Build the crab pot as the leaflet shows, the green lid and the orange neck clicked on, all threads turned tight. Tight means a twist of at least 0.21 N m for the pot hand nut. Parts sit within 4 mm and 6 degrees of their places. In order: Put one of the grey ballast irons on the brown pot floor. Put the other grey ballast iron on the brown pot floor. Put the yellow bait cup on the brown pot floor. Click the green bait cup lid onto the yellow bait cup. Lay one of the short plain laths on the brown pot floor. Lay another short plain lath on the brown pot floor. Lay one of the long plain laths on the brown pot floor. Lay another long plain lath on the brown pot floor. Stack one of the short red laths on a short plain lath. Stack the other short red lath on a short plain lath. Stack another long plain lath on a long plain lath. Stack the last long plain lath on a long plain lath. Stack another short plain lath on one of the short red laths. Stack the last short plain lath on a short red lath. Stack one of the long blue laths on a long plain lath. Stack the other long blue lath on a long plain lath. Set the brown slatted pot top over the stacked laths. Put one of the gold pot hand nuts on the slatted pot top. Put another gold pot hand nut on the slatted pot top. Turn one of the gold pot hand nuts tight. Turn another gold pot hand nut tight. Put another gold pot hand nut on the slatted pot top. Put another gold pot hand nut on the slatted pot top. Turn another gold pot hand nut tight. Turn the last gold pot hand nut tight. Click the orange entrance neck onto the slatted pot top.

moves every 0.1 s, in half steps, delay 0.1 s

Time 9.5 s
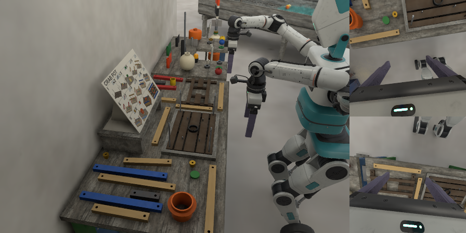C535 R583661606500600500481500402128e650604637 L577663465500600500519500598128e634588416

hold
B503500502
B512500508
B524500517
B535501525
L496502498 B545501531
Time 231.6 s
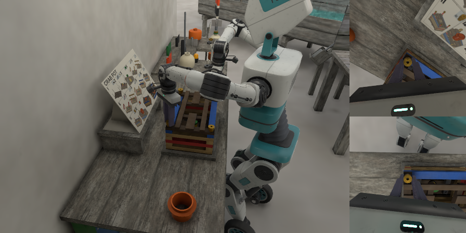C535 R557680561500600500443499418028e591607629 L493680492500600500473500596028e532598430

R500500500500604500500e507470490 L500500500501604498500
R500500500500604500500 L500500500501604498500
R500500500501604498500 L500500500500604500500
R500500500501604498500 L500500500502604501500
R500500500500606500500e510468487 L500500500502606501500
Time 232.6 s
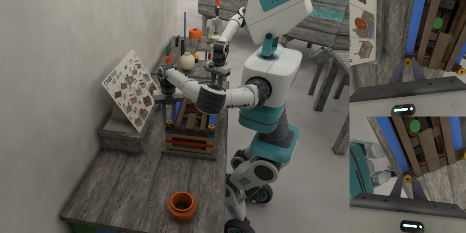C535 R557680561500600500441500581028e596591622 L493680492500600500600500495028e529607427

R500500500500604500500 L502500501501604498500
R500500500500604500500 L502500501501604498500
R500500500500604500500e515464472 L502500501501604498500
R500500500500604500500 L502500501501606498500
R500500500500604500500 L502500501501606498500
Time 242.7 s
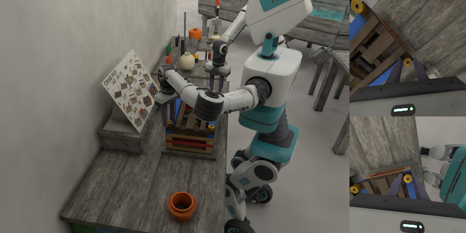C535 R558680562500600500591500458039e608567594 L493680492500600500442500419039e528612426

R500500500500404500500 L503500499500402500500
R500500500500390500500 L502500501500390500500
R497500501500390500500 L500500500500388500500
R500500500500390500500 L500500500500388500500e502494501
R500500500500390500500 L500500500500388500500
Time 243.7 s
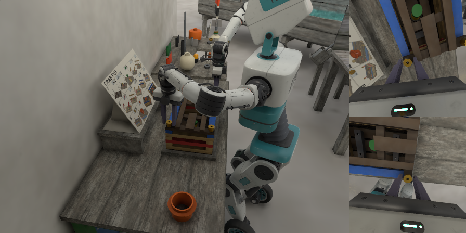C535 R557680562500600500502500600039e598585618 L493680492500600501598500482039e529608426

R500500500500390500500 L500500500498388499500
R500500500500390500500 L500500500500388500500
R500502500500390500500e488534521 L500500500500388500500
R500502500500390500500 L500500500500388500500
R500500500500390500500 L500500500500388500500e505486502
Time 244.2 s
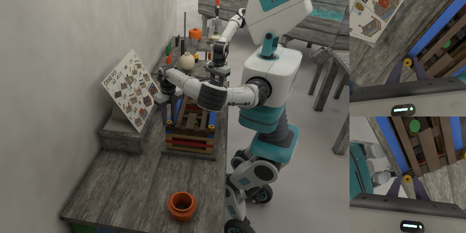C535 R557680561500600500409500541039e595595624 L493680492500600500554500584039e531603428

R500500500500390500500 L500500500500388500500
R500500500500390500500e491528511 L500500500498388499500
R500500500500388500500 L500500500500388500500
R502500501500388500500 L500500500500388500500
R501500498500390500500 L500500500501388498500
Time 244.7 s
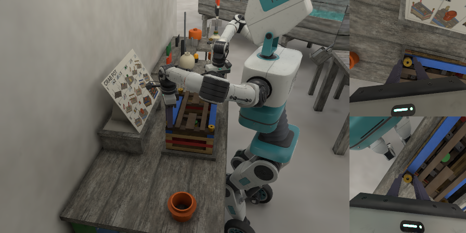C535 R557680562499600500414499450039e592604628 L493680492500600500462500592039e532597430

R500500500500390500500e492522503 L500498500500404500500
R500500500500390500500 L500498500500448500500
R500500500502390501500
R500502500502390501500
R500500500501406498500
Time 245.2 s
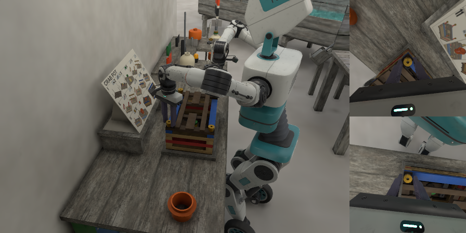C535 R557680562500600500501500400039e590612630 L493680492500600500426500567039e534594432

R500500500500450500500
R500500500500486500500
R500500500
hold
R500500500500500500475 L500502500500500500475
hold
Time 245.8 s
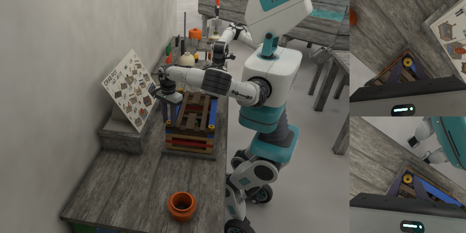C535 R557680562500600500523500403039e589613630 L493680492500600500426500567039e533594432

hold
hold
hold
hold
R500500500500518500500e503490499 L500500500500516500500
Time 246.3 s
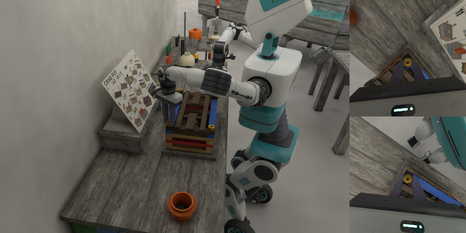C535 R557680562500600500523500403028e589613630 L493680492500600500426500567027e533594432

R500500500500560500500 L500500500500558500500
R500500500500594500500 L500500500500592500500
R500500500500606500500e507474494 L500500500500602500500
R500500500500608500500 L500500500500604500500
R500500500500608500500 L500500500500604500500
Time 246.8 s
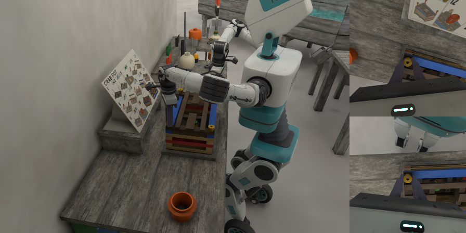C535 R557680562500600500445500416028e591607629 L493680492500600500496500600027e532599429

R500500500500608500500e509470491 L500500500502604501500
R500500500500606500500 L500500500502604501500
R500500500500606500500 L500500500502604501500
R500500500500608500500e508468486 L499500502502604501500
R500500500500608500500 L501500503503604499500
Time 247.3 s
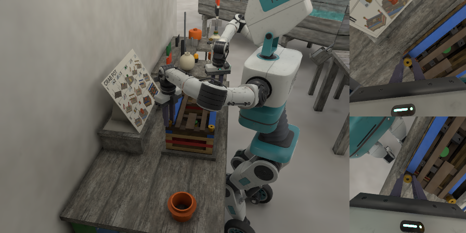C535 R557680562500600500401500514028e593599626 L493680492500600500587500550027e530604427

R500500500500608500500 L502500501503604499500
R500500500500608500500e509468484 L502500501501604498500
R500500500500608500500 L502500501501604498500
R500500500498608499500e514466480 L502500501501604498500
R500500500498608499500 L502500501501604498500
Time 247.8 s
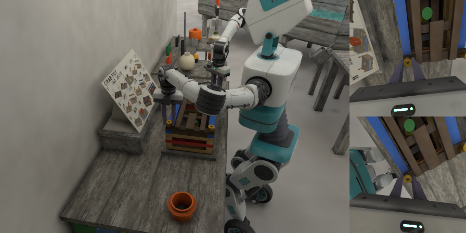C535 R557680562500600500452500588028e596590622 L493681492499600500593500464027e529608426

R500500500500608500500 L502500501501604498500
R500500500500606500500 L502500501501606498500
R500500500500606500500e516462470 L502500501501606498500
R500500500500608500500 L502500501501604498500
R500500500500608500500 L502500501501588498500
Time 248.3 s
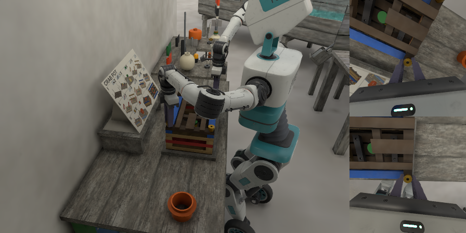C535 R557680562500600500550500587028e600581614 L493681492499600500521500402027e529610426

R500500500500608500500 L502500501501548498500
R500500500500608500500
R500500500500606500500 L502500501500506500500
R500500500500606500500
R500500500500608500500e520466441
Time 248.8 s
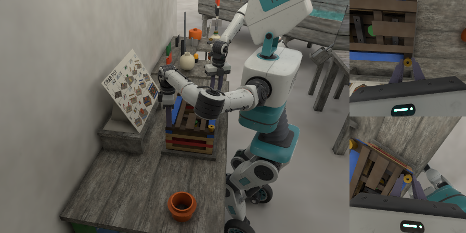C535 R557680561500600499600500503028e605572603 L493681492500600500502500400027e529611426

R500500500500592500500
R499500502500552500500
R499500502500518500500
hold
hold
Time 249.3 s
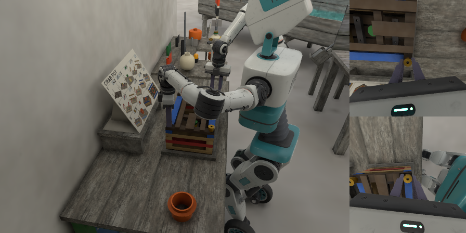C535 R557680561500600499592500461029e607568596 L493681492500600500501500400027e528611426

R500500500500502500510
hold
hold
hold
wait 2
R502500501502484501500
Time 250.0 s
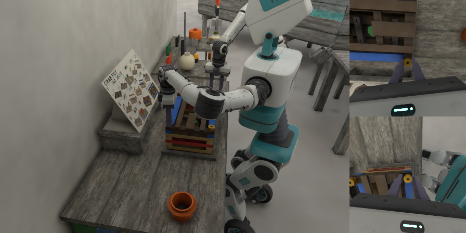C535 R557680561500600499592500461039e607568596 L493681492500600500501500400027e529611426

R502500501502442501500
R500500500500426500475
R499500502498456499500
hold
hold
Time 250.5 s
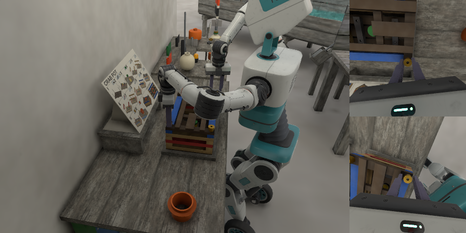C535 R557680562500600499600500499028e605571602 L493681492500600500501500400027e529611426

hold
hold
R500500500502508501500
R500500500500530500500
R500500500500550500500
R500500500500560500500
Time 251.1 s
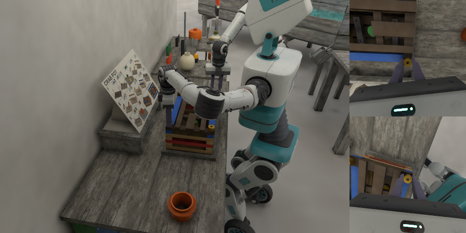C535 R557680562500600500598500482029e606570599 L493681492500600500501500400027e529610426

R500500500500552500500
R500500500500530500500
hold
hold
R500500500500502500515 L502500501500502500517
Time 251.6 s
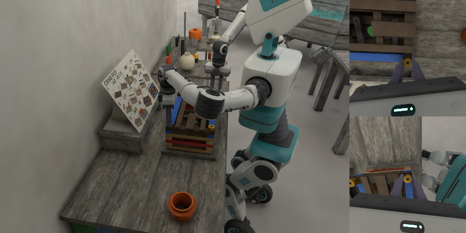C535 R557680562500600500591500460029e607568596 L493681492500600500501500400027e528610426

hold
hold
hold
L500500500500502500500
hold
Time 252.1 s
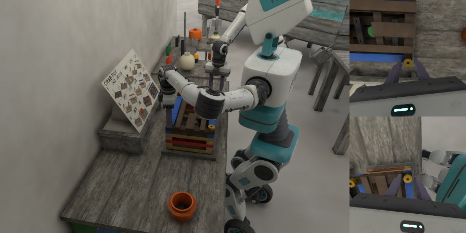C535 R558680562500600500591500459044e607568595 L493681492500600500500500400044e529611426

hold
hold
R501486503 L501482498
R506470507 L502464490e505504494
R523454526 L507454459500494500500
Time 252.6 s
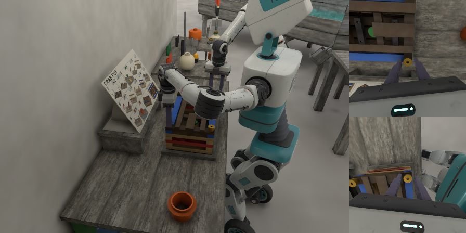C535 R558677562500600500591500459044e610567597 L493677492500600500499500400044e529611425

R536450541 L509456432500488500500
R526466529 L508472449e524526471
L504492482498496499500e515488491
R501500503 Le510466502
Le511460505
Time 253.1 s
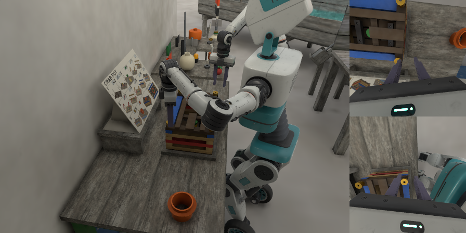C535 R563670568500600500591500459044e619564602 L495671482500600500506500400044e535614419

Le515454507
Le518450508
Le522446510
Le521444516
Le521442521
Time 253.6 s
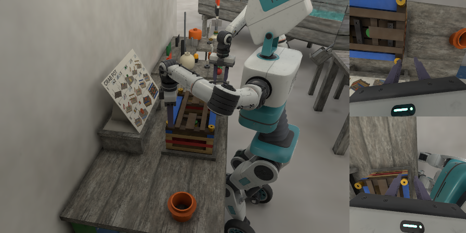C535 R563670568500600500591500459044e619565602 L495671482500600500506500400044e540600422

R512494517e515500520 L503498475500496500540e529472498
R538482546e544506562 L509500432500488500540e548510462
R560476567e566520596 L516504402500480500540e568524447
R570482578e575542615 L519510386500478500540e580510455
R571492585e579560617 L520516379498476499540e585504464
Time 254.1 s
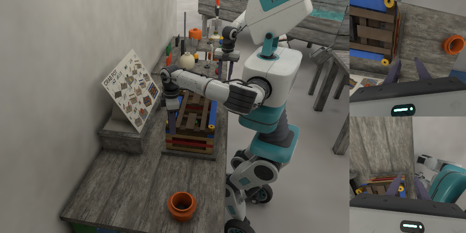C535 R575666581499600499591500459044e632569621 L498672462500600501518501402070e555599414

R568502582e576572603 L520524379498476499531
R559512568e560576585 L518528378497476501500
R537518543e534558555 L518532378496476500500
R519518522503498499500e511530525 L518534378496476498500
R507512510 L516538378498476499500
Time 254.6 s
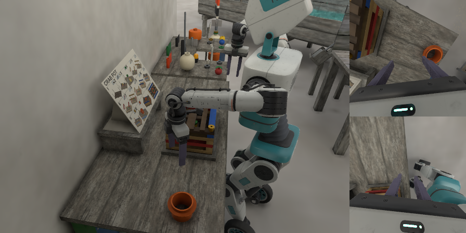C535 R587669596499600499591500459044e646586641 L503680430500600501540501409101e574598409

L516542382497478501500
L516544393496480500500
L515544410498484499500
L508538440498490499500
L503526469497494501500
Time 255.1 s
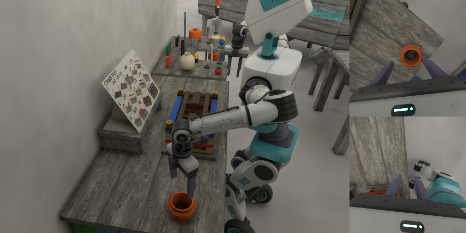C535 R587669596500600500591500460044e646586641 L507691404500600501555501417101e578602407

R500500500 L501512487
hold
L500500500
hold
L500504500
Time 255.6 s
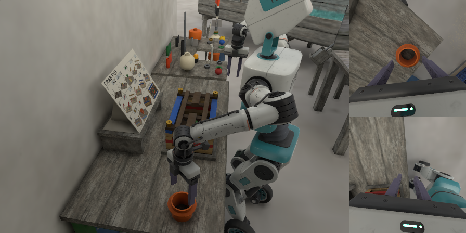C535 R587669596500600500591500460044e646586641 L507693402500600500556500417101e578602407

L500516500
L500534500
L498554499
L498562499
L500550500
